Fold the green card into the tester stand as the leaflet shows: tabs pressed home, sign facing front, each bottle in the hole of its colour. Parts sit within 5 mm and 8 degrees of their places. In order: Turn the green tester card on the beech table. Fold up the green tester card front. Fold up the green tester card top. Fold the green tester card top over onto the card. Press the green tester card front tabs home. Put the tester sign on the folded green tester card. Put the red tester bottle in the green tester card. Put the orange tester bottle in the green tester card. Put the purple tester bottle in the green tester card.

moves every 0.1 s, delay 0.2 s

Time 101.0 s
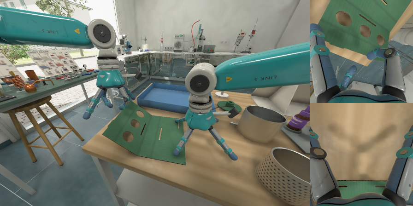C530 R537572313517599498419513443126t500395599i604500600m500605599r396500600e585496276 L465548326505598480589486457036t500525611i596500609m500476611r403500608e398489304 E513530

hold
hold
Rm500502498 L500499501
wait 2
Rm500502497
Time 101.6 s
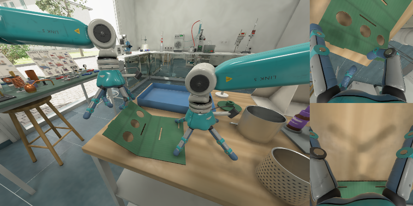C530 R538572313517599497418512443126t500395599i604500600m500604600r395500599e585496276 L465548326505598480589486457036t500525611i596500609m500476611r403500608e399489304 E513530

hold
L499500500
R498506499 L498501501
R496506499 L497502501
R494506499 L495502501
R493506499 L495502501
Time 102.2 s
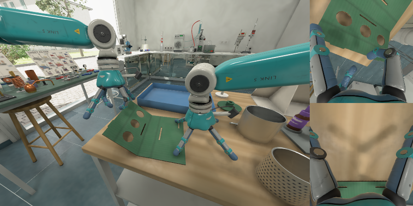C530 R537572313517599498418513443126t500395599i604500600m500605599r395500599e585496276 L465549326505598480589486457036t500525611i596500609m500476611r403500608e398489304 E513530

R494506499 L496502501
hold
hold
hold
